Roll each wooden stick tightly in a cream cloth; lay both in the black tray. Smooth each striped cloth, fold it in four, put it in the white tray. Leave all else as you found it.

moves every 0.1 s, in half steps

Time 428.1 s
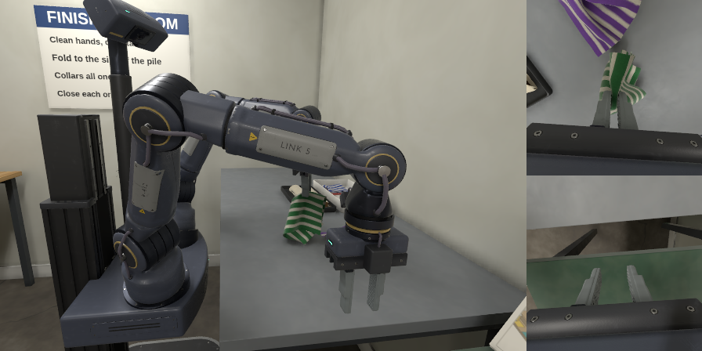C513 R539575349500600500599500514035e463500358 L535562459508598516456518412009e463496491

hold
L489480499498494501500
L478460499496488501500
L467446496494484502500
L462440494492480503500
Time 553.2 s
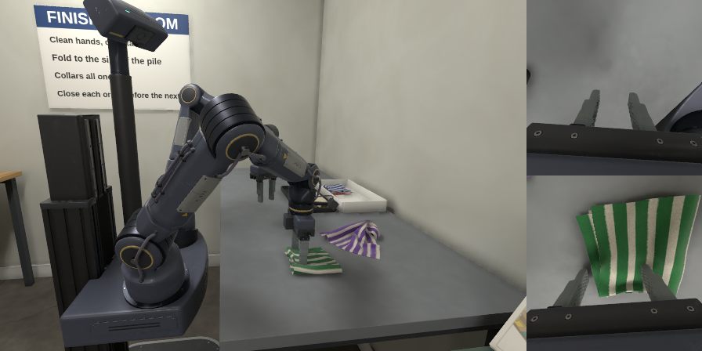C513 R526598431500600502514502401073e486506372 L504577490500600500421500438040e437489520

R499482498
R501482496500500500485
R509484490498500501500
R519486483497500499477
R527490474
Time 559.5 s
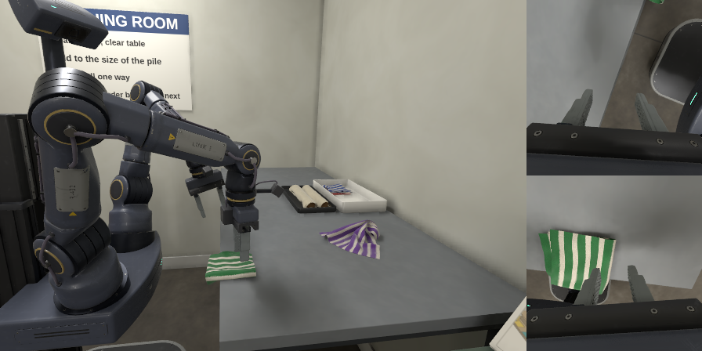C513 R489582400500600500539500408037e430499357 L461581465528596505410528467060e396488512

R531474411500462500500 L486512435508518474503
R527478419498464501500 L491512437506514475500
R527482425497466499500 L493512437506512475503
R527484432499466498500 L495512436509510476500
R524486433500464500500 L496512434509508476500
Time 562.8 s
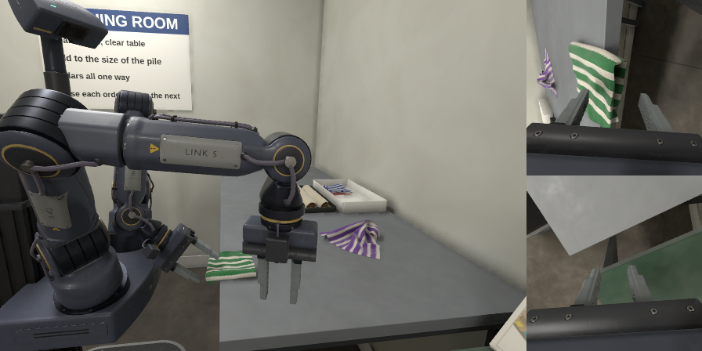C513 R507573352500600500598500479037e430507343 L467600417578561511439579491077e411499452

L523506505
L527502504
L529498505
L532498506
L523498505
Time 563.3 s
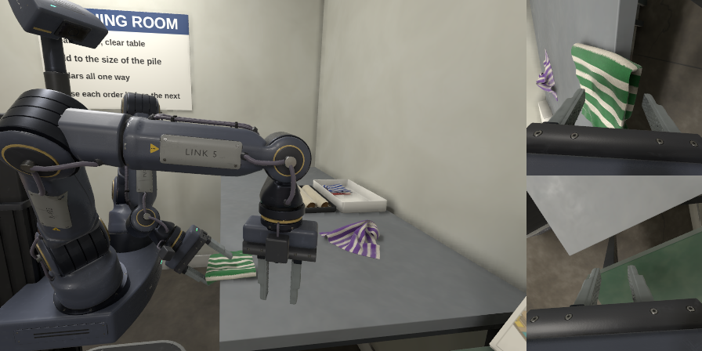C513 R507573352500600500598500479037e430507344 L475601418578562511439579491081e415500453

L510496503499500498479
L494488502
L485482499500500500460
L483484499500500500460
L487488500500500500460
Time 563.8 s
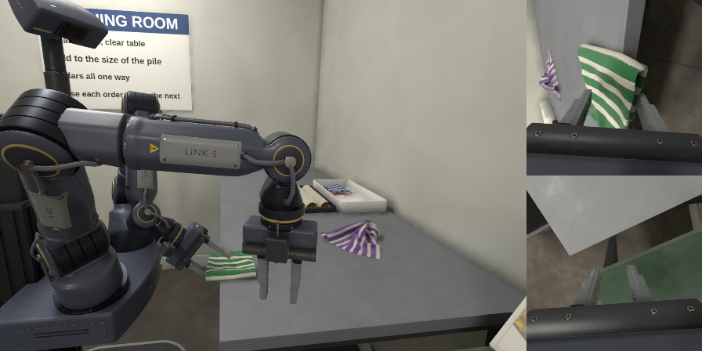C513 R507573352500600500598500479037e430507344 L474599418578561511439579491055e414499454

L489492499500500500469
L492494501500500500474
L494496500
hold
L496498501
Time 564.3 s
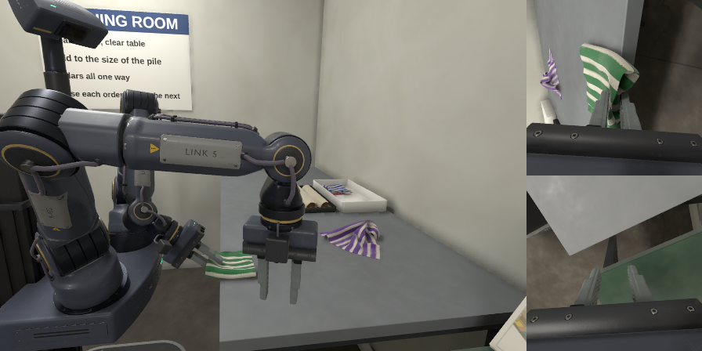C513 R507573352500600500598500479037e430507343 L472597417578561511439579492015e413498455

hold
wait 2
L498500501500500500495
hold
hold
L498498501500500500497
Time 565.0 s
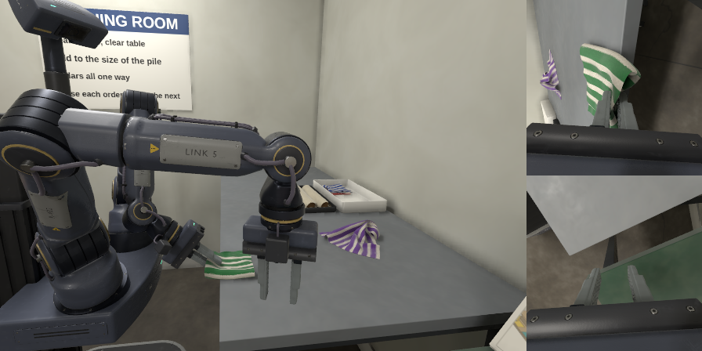C513 R507573352500600500598500479037e430507343 L472597417578562511439579492005e413498455

hold
L499498503500500500497
hold
hold
L496502501498500501505
hold
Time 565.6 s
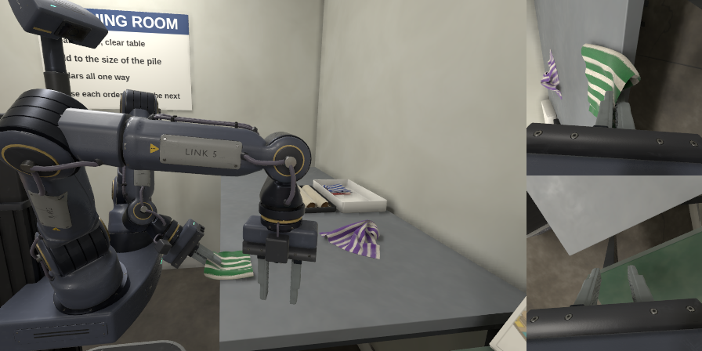C513 R507573352500600500598500479037e430507343 L472597417578561511439579491004e412498455

hold
hold
hold
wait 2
L499492503
L499486503
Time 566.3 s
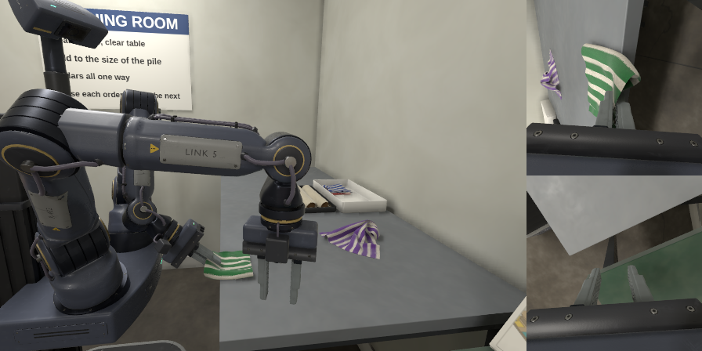C513 R507574352500600500598500479037e430507343 L472597417578562511439579491004e412498456

L501478502
L501472502
L503468503
L506462504500500500500
L510454511499500504500
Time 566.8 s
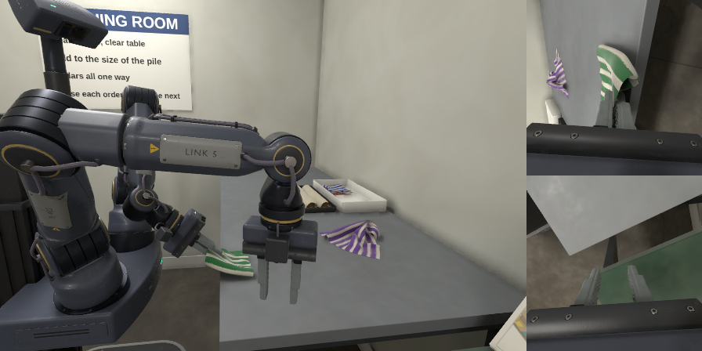C513 R507573352500600500598500479037e430507344 L473589418578562511439578491004e411495461

L515448518498500507500
L519442525499500509500
L520444529499500511500
L522448533498500511500
L521454537498500511500
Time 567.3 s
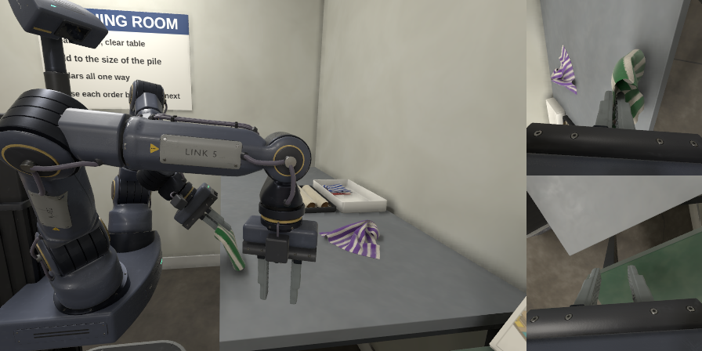C513 R507573352500600500598500479037e430507343 L479575424572569510432572490004e410490477

L522460545499500509500
L524464553499498509500
L525464561499498509500
L526466565499500509500
L524470564499500509500
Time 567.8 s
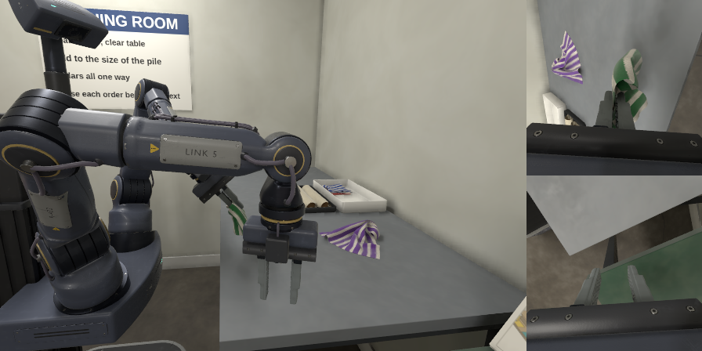C513 R507573352500600500598500479037e430507343 L485566437566575509426567489004e408488493

L523474560499500509500
L517478549500500506500
L510484537499500504500
L505490521
hold
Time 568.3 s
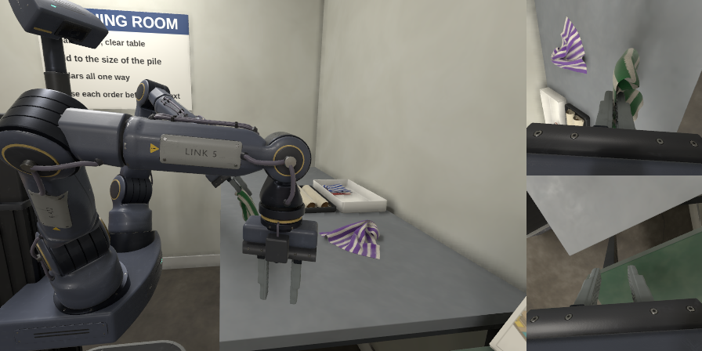C513 R507573352500600500598500479037e430507343 L491560450561579508422561489004e406488501

hold
hold
hold
hold
hold
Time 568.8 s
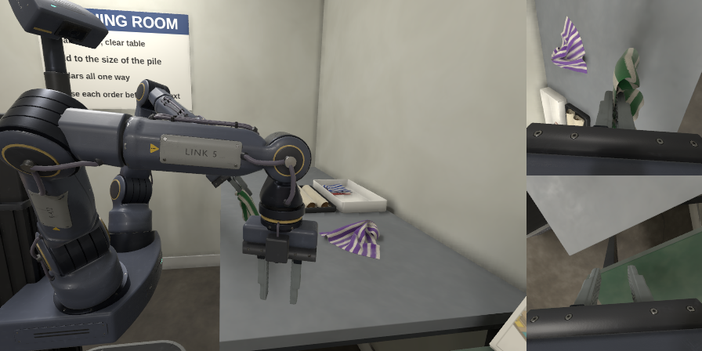C513 R507573352500600500598500479037e430507343 L491560450561579509422562489004e406488501

hold
hold
hold
B501500500
B510501500
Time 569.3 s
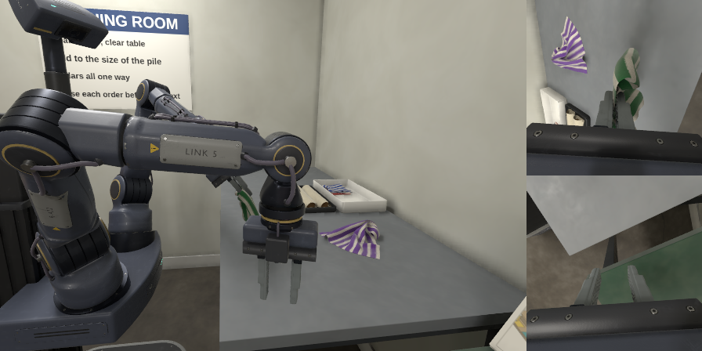C513 R507573352500600500598500479037e430507343 L491560450561579509422562489004e406488501

B524501500
R503502503500500500500 B538502500
B549503500
B554503500
B556503500
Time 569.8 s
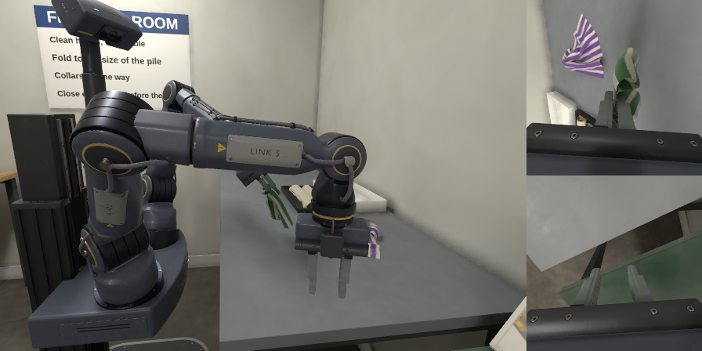C513 R531574357500600500598500479037e450507348 L515560455561579509422562489004e427488505

B551503500
B540502500
B527501501
B511501501
hold
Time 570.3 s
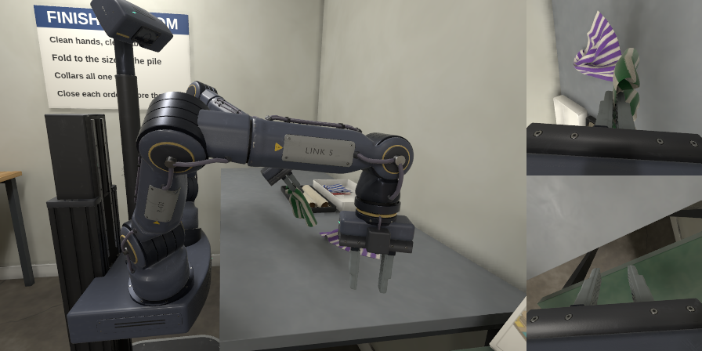C513 R546574360500600500598500480037e468507351 L530560458561579509422562489004e445488508

R496496501
hold
hold
hold
hold
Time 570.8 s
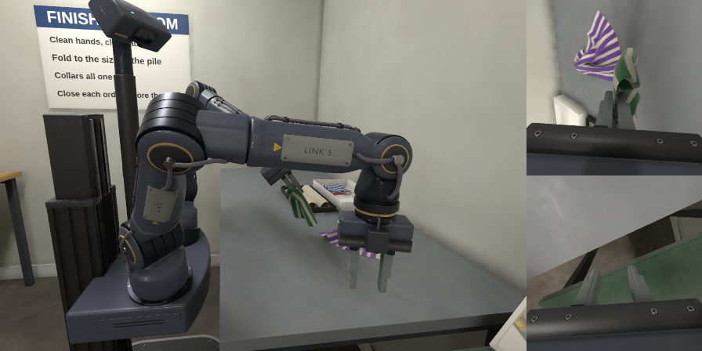C513 R546574360500600500598500480037e469507351 L530560458561579509422562489004e445488508

hold
hold
L510496518
L520494535
L529490549
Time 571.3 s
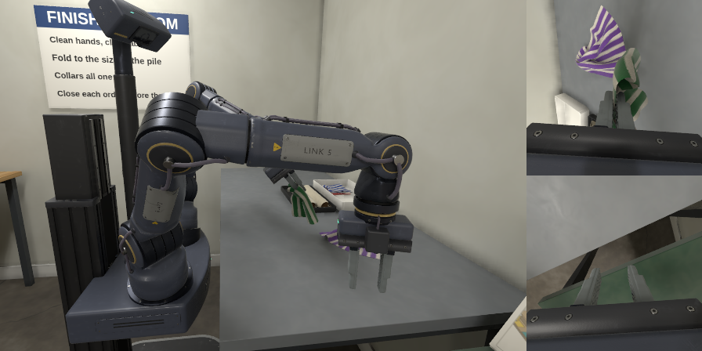C513 R546574360500600500598500480037e469507351 L533560463561579509422561489004e445488510

L536488557
L543488565
L548488572
L549488574
L549488576
